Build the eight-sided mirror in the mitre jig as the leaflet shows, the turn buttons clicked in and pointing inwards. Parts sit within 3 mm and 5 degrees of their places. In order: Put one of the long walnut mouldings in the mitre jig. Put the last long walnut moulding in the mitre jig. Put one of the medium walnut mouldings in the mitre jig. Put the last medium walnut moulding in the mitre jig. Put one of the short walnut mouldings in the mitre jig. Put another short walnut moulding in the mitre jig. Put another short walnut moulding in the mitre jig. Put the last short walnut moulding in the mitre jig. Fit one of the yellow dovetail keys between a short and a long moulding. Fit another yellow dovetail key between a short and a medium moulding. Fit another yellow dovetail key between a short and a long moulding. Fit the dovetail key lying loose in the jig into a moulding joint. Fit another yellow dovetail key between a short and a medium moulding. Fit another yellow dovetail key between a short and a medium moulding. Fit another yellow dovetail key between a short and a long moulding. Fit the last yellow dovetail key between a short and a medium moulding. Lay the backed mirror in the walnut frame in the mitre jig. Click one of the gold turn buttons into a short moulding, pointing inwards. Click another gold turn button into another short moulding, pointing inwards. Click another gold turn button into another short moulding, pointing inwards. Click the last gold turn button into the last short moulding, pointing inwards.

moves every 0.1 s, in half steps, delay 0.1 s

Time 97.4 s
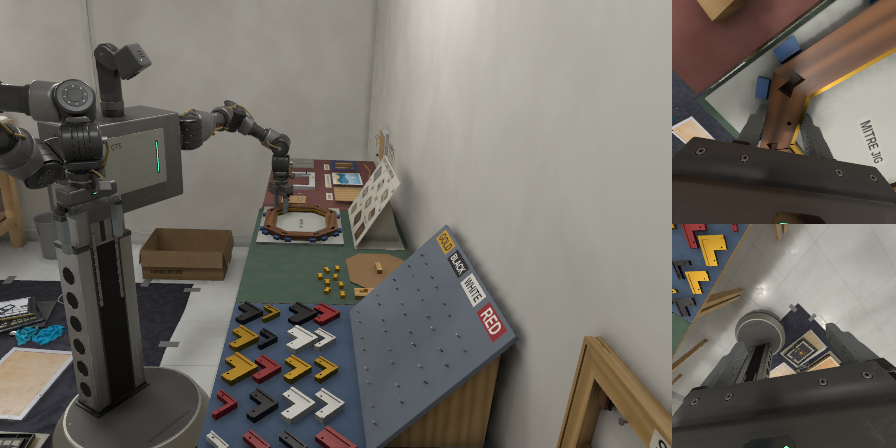C521 R378619512500600500448500415110e315543510 L449705802500600500574500432056e398602790

hold
hold
L498496502
L498492502
L496482501
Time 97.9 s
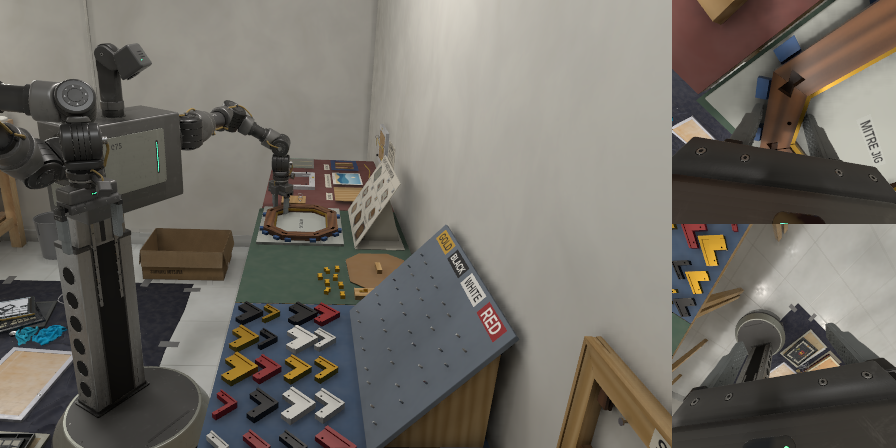C521 R378619512500600500448500415110e315543510 L449705802500600500573500432056e398602790

L498472500
L498458500
L500444498
L506442489
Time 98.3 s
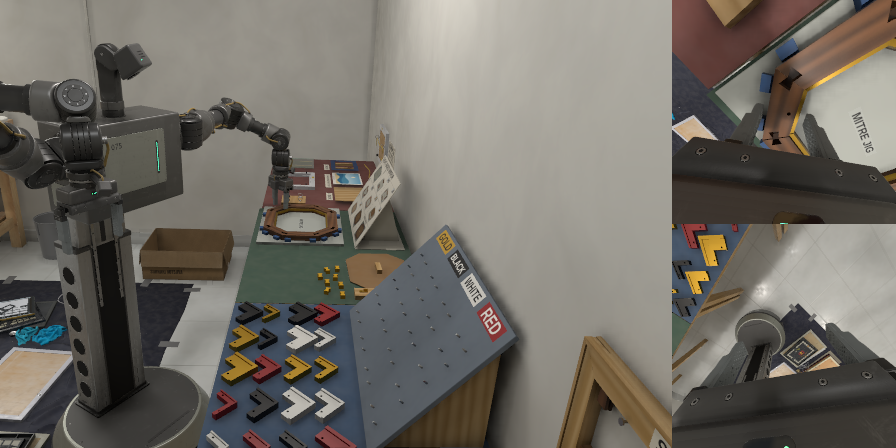C521 R378619513500600500448500415110e315543510 L449696802500600500573500432056e395598791

L514448478
L517468472
L515488474e519488495
L509500485e515492496
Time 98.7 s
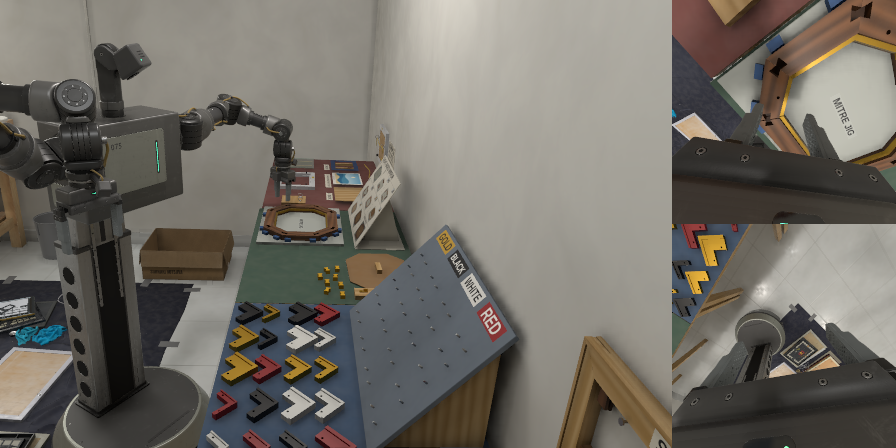C521 R378619512500600500448500415110e315543510 L452688797500600500573500432056e396595791

L503502494e511492498
Le502500500
hold
hold
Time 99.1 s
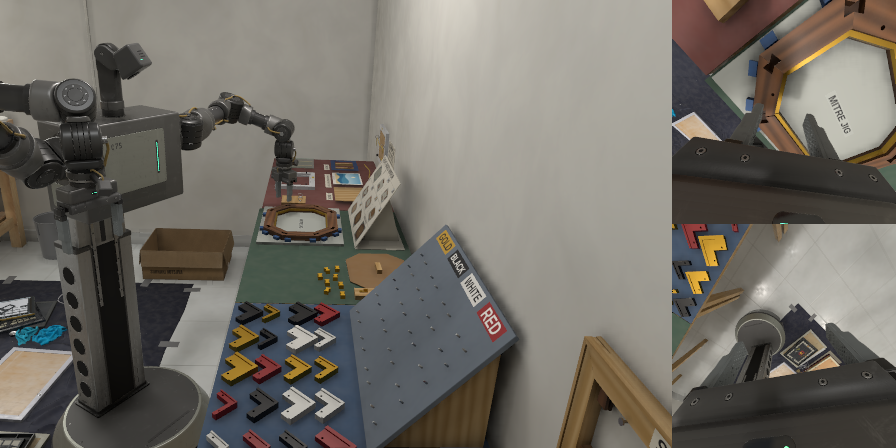C521 R378619513500600500448500415110e315543510 L453689796500600500573500432056e397594790

hold
B504500507
B513500520
L498500502 B521501531
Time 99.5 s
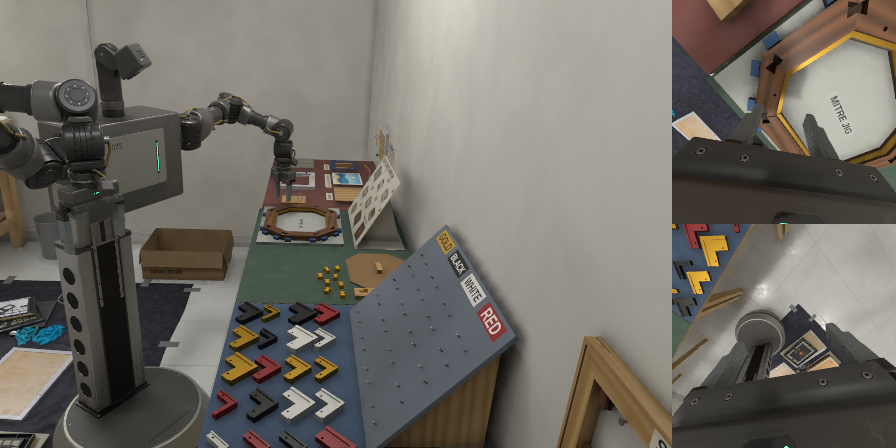C521 R383619513500600500451500413110e321543508 L449688798500600500575500434056e395594791

B520500528
B512500511
B509500491
L489496502 B515499474
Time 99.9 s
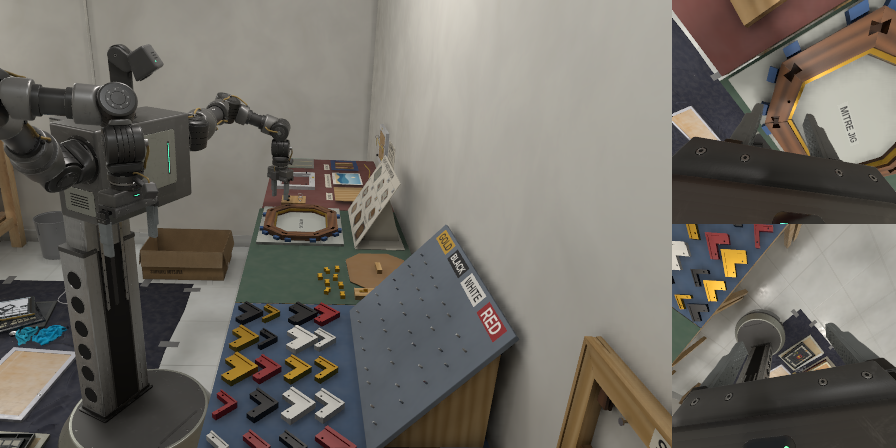C521 R396620512499600500454500411110e333543505 L450689800500600500578500438056e394594791

R488498500 L494496499 B526499457
B535498444
R513512484 L513500486502502502500 B540497436
L507496485 B539497436
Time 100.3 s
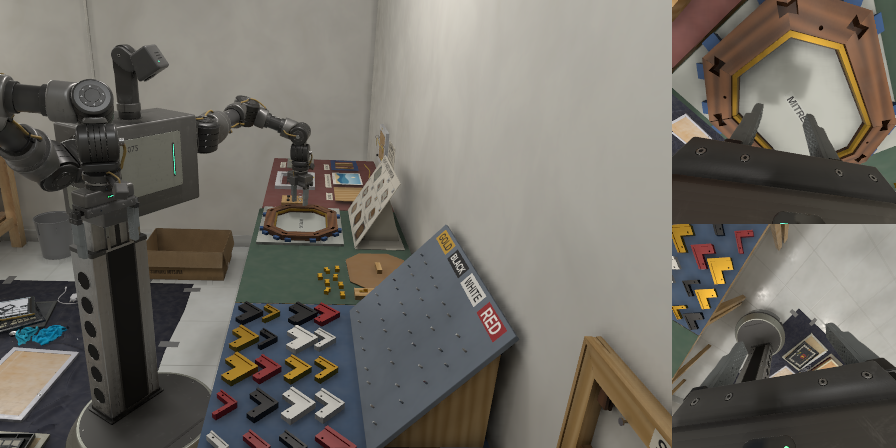C521 R388619500500600499442499418110e324543500 L482690777500600500568500427056e426594774

B532498447
L487494506 B521499464
B510499481
L495508517
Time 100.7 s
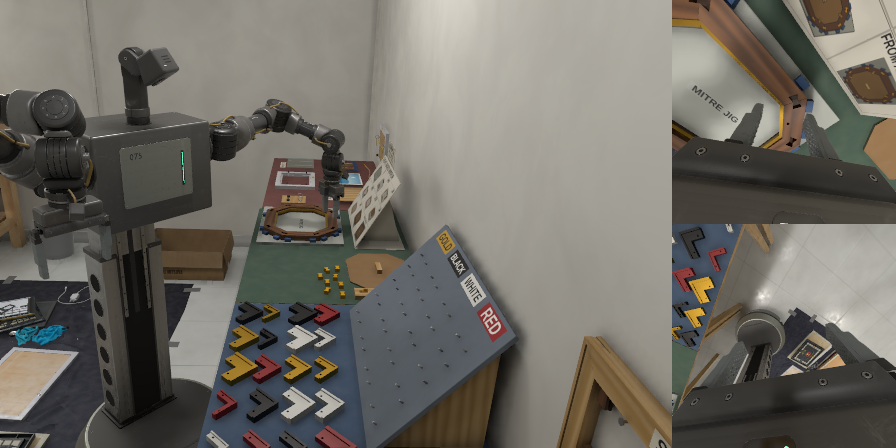C521 R378620487500600501433501426110e317543498 L504688752500600501559501419056e449594758

R502494512 L496506511
hold
hold
hold
